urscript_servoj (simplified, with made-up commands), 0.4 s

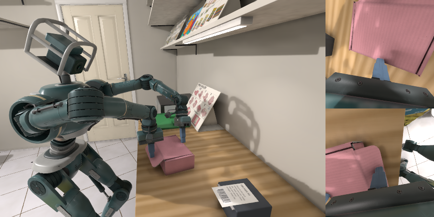R joints 108 22 -117 102 -76 67 -41, 430 -61 66, 1 1 -100, -91 -42 -1, 0. L joints 101 20 -114 70 -58 58 65, 573 48 84, 6 -37 -93, -42 83 -36, 0. Torso joints 325. Base. Camera 591 -708 500, -14 94 -30, 99 14 -5
right: servoj([1.8902, 0.3757, -2.0413, 1.7802, -1.3345, 1.1639, -0.7206])
right: rq_move(255)
left: servoj([1.7583, 0.3537, -1.9857, 1.2173, -1.0080, 1.0125, 1.1260])
left: rq_move(255)
set_torso([0.325])
set_base([0.000, 0.000, 0.0000])

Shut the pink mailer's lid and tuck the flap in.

right: servoj([1.8387, 0.3469, -2.0934, 1.7571, -1.3462, 1.1279, -0.7233])
right: rq_move(254)
left: servoj([1.7446, 0.3465, -1.9907, 1.2067, -1.0110, 1.0086, 1.1216])
set_torso([0.324])
set_base([0.000, 0.000, -0.0001])
